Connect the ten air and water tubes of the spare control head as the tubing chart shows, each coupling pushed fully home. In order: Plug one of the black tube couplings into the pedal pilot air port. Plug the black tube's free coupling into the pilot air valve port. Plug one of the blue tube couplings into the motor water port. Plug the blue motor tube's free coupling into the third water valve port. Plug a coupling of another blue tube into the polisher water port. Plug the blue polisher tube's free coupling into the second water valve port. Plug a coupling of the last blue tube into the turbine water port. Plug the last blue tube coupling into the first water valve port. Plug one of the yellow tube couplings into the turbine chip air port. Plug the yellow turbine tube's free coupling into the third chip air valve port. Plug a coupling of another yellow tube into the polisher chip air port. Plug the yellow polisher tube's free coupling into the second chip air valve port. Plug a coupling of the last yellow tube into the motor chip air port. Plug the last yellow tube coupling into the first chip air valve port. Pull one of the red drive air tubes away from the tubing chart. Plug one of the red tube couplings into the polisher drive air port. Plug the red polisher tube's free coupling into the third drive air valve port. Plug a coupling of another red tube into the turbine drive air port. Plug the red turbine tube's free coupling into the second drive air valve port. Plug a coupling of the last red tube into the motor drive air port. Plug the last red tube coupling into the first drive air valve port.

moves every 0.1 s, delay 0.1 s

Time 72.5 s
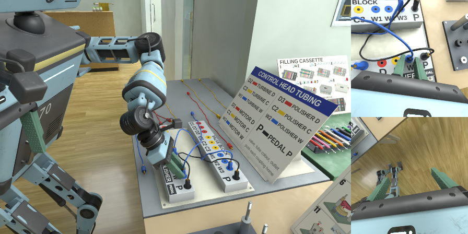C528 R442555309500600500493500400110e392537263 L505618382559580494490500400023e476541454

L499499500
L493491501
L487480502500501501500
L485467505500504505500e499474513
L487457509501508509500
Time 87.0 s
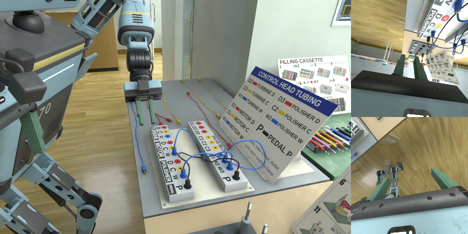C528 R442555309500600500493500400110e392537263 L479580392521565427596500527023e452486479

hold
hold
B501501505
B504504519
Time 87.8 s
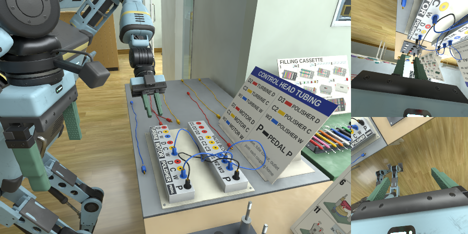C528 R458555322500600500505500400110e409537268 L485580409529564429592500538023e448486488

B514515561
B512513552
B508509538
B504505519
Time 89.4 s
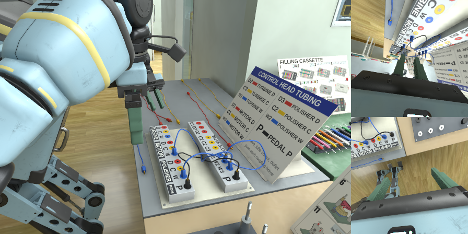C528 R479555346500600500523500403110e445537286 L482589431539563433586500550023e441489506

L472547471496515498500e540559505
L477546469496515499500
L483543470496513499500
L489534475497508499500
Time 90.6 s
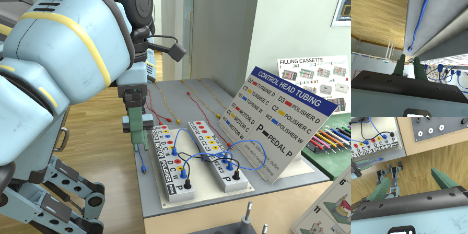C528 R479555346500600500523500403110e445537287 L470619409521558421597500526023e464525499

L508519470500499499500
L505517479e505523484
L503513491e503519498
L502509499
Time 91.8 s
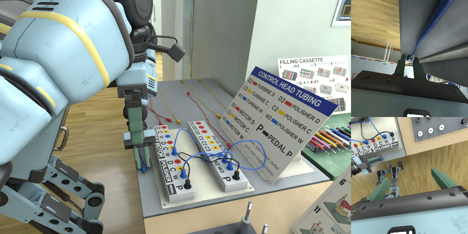C528 R479555346500600500523500403110e445536286 L473628399523558422596498527015e467534487

hold
L499501499
L500492501499501502500
L501481502500503502500
L503474505507510502500
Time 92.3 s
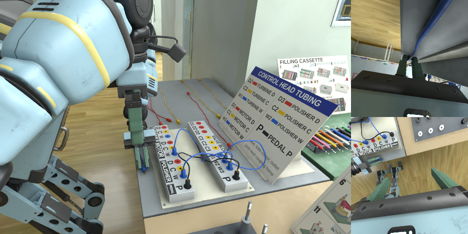C528 R479555346500600500523500403110e445536286 L473627399522558422597499526014e467534488

L503473506514518503500
L504474508519523502500
L505476511521525500500
L506477514522526498500e496490506
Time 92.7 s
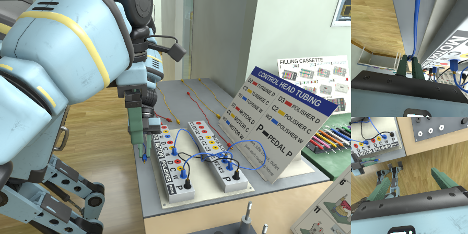C528 R479555346500600500523500403110e445536286 L474616401503572430600500504014e464523493

L507480517522527497500e499497498
L508484518522527495500
L509484518521527492500
L508488518520527490500
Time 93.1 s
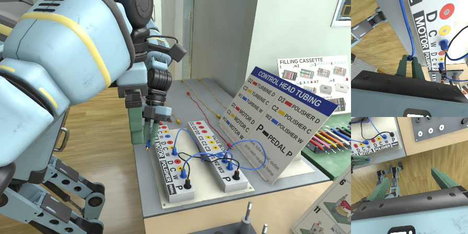C528 R479555346500600500523500403110e445537287 L477608408485590459594499465014e463519492

L508489519519528488500
L508491520518528486500e494485483
L509492521517527484500e497493494
L510493521515527482500e495490498
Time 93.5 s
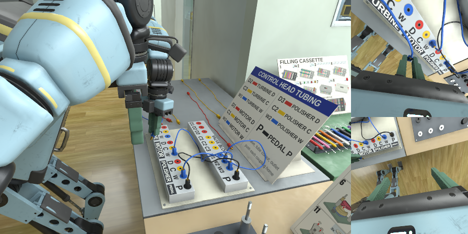C528 R479555346500600500523500403110e445537287 L481603416492599491572499431014e460512484

L510495522512526482500
L509496522511527481500e492484505
L510498523509527479500e494488513
L511503524506526479500e497495520
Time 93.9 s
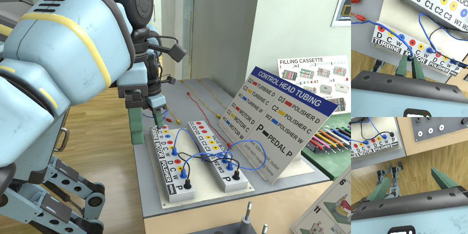C528 R479555346500600500523500403110e445537287 L485600425520598508539499408014e458507485

L512507524504526479500e498498522
L510513520502524480500e500503519
L506518514500520483500e504511515
L503523508499513490500e507516508
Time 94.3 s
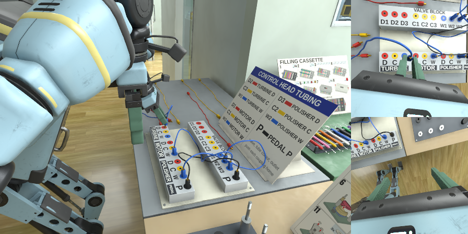C528 R479555346500600500523500403110e445537286 L490603435551586500502499400014e457506493

L502523504500505496500e509519502
L501516501e507515498
Le502504498
hold
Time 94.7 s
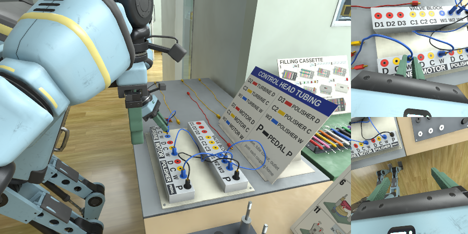C528 R479555346500600500523500403110e445537286 L491612438558581494490500400014e460513495

hold
L500500500
L500503501500500499500
L499505501500500498500
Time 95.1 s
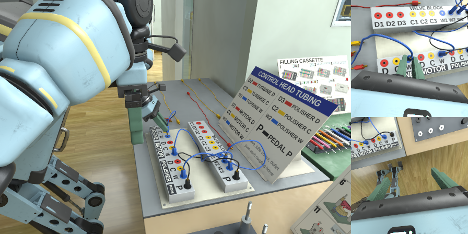C528 R479555346500600500523500403110e445537287 L491612438558581494490500400014e460513495

L499506500501500498500
L500507500
L500509500500500500500
L499509500500500501500
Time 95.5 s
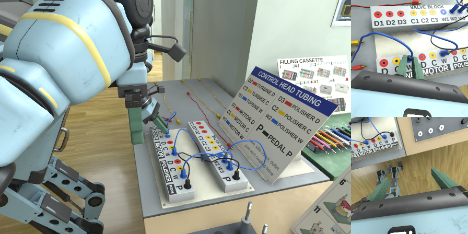C528 R479555346500600500523500403110e445537287 L491615438560580495490501400014e461515494

hold
hold
hold
L497510500500500502500
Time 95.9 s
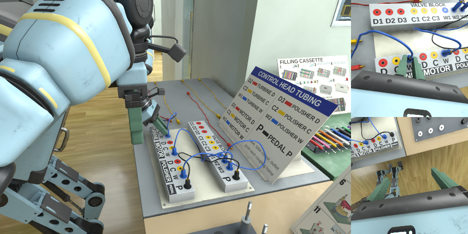C528 R479555346500600500523500403110e445537287 L491616438560580495490501400014e462517494

L496515501500500504500
L496515501
L497511501
L499504500500500501500e500498496
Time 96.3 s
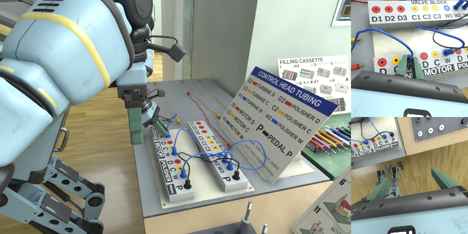C528 R479555346500600500523500403110e445537287 L490618438560580495491500400014e462519494

L500499500500500500500e499496497
L501498500
L501498500500500499500
hold
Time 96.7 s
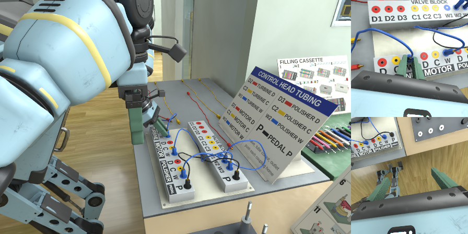C528 R479555346500600500523500403110e445537287 L491618438559580495491500400014e462518493

hold
hold
L500500500500500500500
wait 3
L500500500500500500510
L500500500500500500509
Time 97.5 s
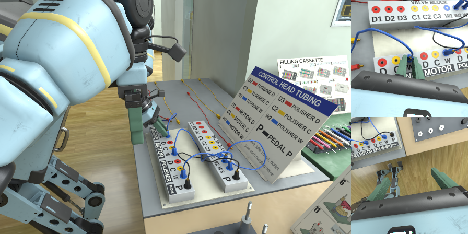C528 R479555346500600500523500403110e445537287 L491618438560580495491500400014e462518493

hold
hold
L497497500
L491487500500500499500
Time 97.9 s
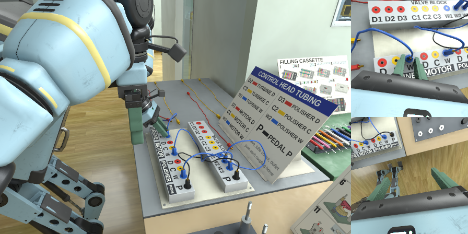C528 R479555346500600500523500403110e445537287 L490618438560580495491500400023e462518493

L485476503500502501500
L480467507501506507500
L479463514502509513500e475465536
L480469524504512517500e470468542
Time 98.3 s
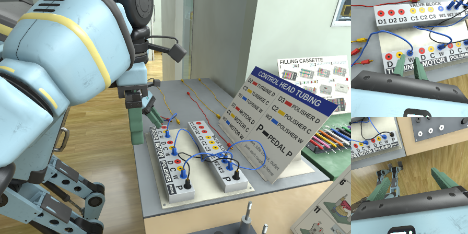C528 R479555346500600500523500403110e445537286 L484606440555583492485501401023e458509498

L481475531505514519500
L481484534505514519500e472487542
L480491536506514519500e482511550
L478498539508516521500e489528552
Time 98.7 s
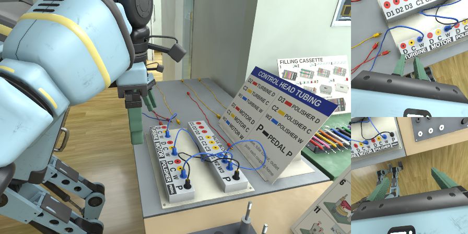C528 R479555346500600500523500403110e445537287 L475597453530595490466501406023e445498516

L476502544510518523500e492533544
L474504546512519523500
L474504547515520523500
L473504546517520522500
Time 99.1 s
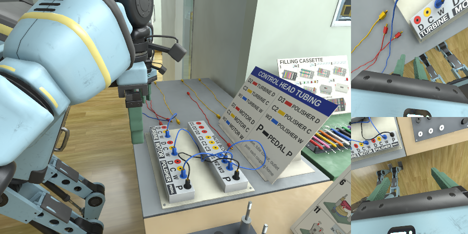C528 R479555346500600500523500403110e445537286 L465597472498600502442501419023e441509534

L474505546518519521500
L475505547520519519500e506512502
L474507548521520518500e509512497
L474511548522520516500
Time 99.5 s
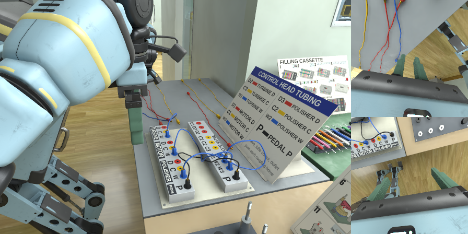C528 R479555346500600500523500403110e445537286 L455599491475591532421500439023e442513536

L475516548523520514500
L476522546523519512500
L480528542521517509500
L484530535518513507500
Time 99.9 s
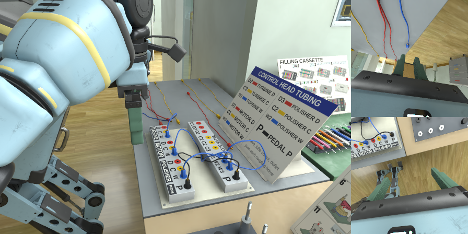C528 R479555346500600500523500403110e445537286 L445607511474570566407500463023e447518533

L488528527512509504500e516524489
L492522518507506502500
L496512509
hold
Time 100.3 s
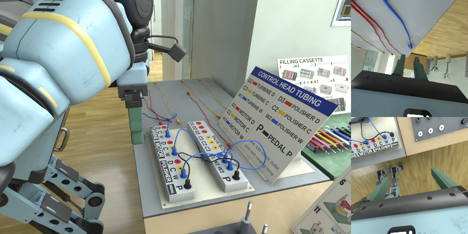C528 R479555346500600500523500403110e445537286 L440617521479557579403500474023e453528529

hold
L498503506500497500500e494507511
L496507513500493500500e487513524
L495511518500489500500e485514525
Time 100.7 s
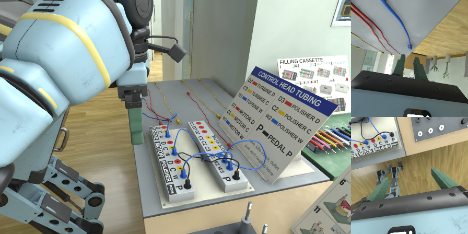C528 R479555346500600500523500403110e445537286 L440619523476557579404500471023e453529530

L495513519500488500500e484514524
L495515517500488500500e483518524
L495516515500490500500e486519518
L497513509500495500500e492514510
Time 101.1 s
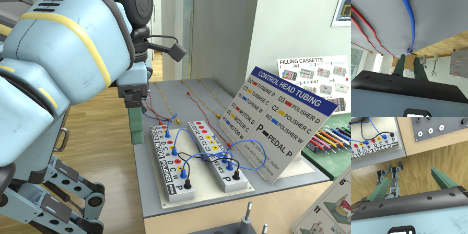C528 R479555346500600500523500403110e445537287 L438624531463557573411500455023e446536541

L498509504e495511506
L499507501e496511505
L500506501e497512503
L500503500
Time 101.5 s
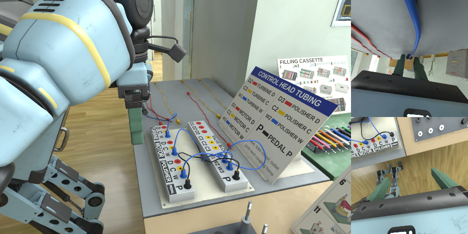C528 R479555346500600500523500403110e445537286 L437628533461557572412500453023e443542545

L500501500
hold
hold
L500501500500500500477
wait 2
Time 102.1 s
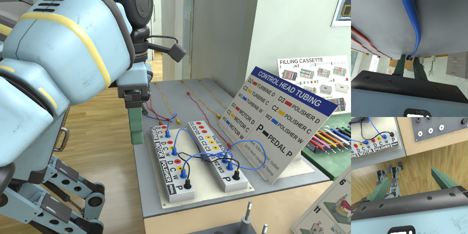C528 R479555346500600500523500403110e445537287 L437629533461557572412500453016e443543545

hold
L500495500
L502484499499500500500
L508470498497500499500
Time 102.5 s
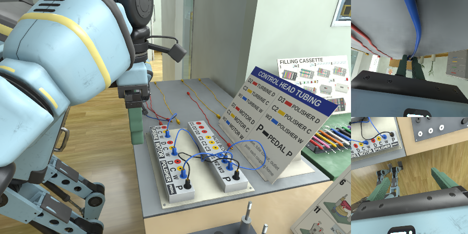C528 R479555346500600500523500403110e445537287 L437627533461557572412500453014e442543545

L514460496495500497500
L526459492492501495500
L540464488490502495500
L553471485488502494500e500477493
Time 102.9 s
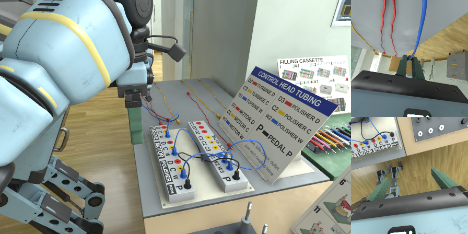C528 R479555346500600500523500403110e445537287 L446611530466566567411500454014e437532549

L560482483487502493500
L564490481486502493500
L564494481485503493500
L564496481485503492500e515501486
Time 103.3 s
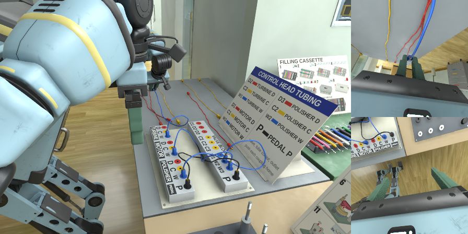C528 R479555346500600500523500403110e445537287 L471604522474581553410499457014e439525545

L564496481484503492500e516503485
L563496478484503492500e517506484
L560497473484503492500
L555499465483503492500
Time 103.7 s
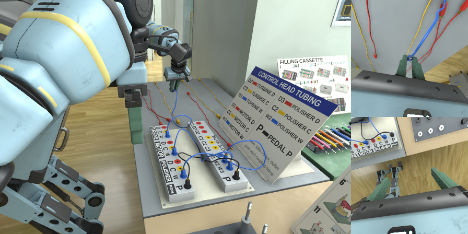C528 R479555346500600500523500403110e445536286 L498601513485593533408499461014e446527538

L548499455482503492500
L538499447482503492500e517510479
L528501440483503493500e515509479
L521501437483502493500e513509481
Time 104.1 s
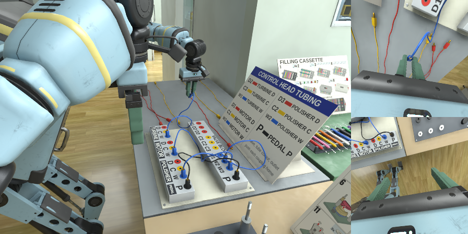C528 R479555346500600500523500403110e445537286 L517600493496600508406499465014e454532529

L516501434482502493500e512512483
L514502435483502493500e511514483
L514502434483503494500e511515480
L514501434483503494500e513516476
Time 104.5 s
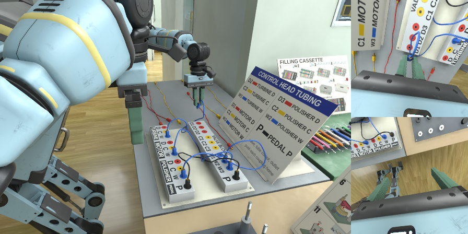C528 R479555346500600500523500403110e445537287 L524600465506599484405500468014e459536521

L514503434484502495500e512516473
L515501433484502495500e512517469
L515499434485502495500e511518466
L517498435485502496500e510518460
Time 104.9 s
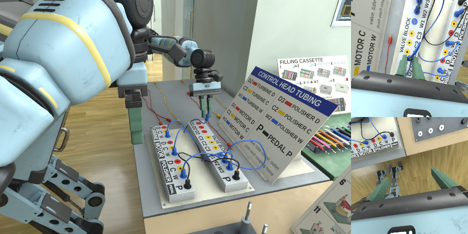C528 R479555346500600500523500403110e445537287 L530600437511591461404500472014e464543509

L520496436486502496500e508516452
L518505447490501497500
L512523464494501498500
L507534480497500499500
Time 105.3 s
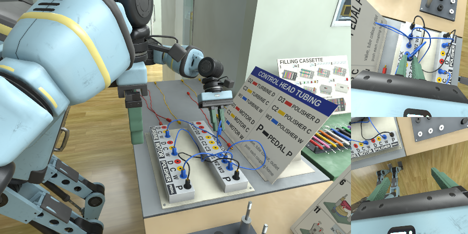C528 R479555346500600500523500403110e445536287 L537600413514583446403500475014e467550490

L504533491
L501522496
L500511498
L500503500500500500500
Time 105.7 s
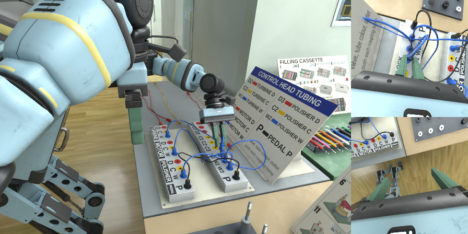C528 R479555346500600500523500403110e445537287 L539612409514582444403500475014e467558481

hold
hold
L500503501499500500500
L500506501499500499500
L500507500499500499500
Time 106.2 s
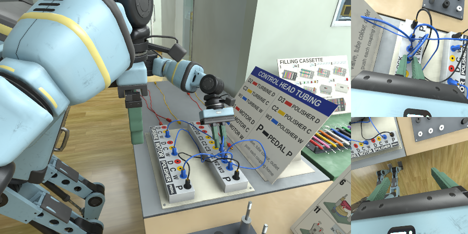C528 R479555346500600500523500403110e445537286 L539612409514581444403500475014e466559481

L500508500
L500509500
L499510500500500501500
hold
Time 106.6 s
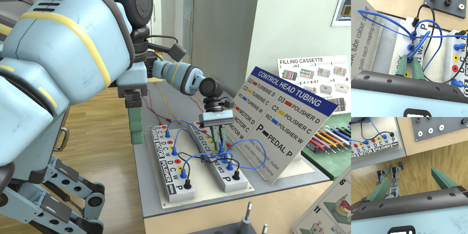C528 R479555346500600500523500403110e445537286 L539615409515581443403500475014e466561481

L499506500
hold
hold
L498512500502501501500
L498519500503501502500
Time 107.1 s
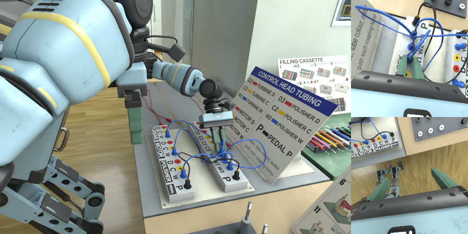C528 R479555346500600500523500403110e445537286 L539616409515580442403500475014e466562481

L498519500
L498512500
L498505500501500501500
L499499499500500500500
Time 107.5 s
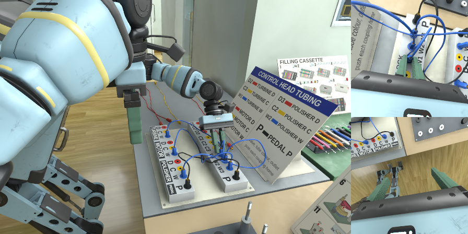C528 R479555346500600500523500403110e445537286 L539618409515581443403500475014e466563479

L499498499
L500498499500500500500
hold
hold
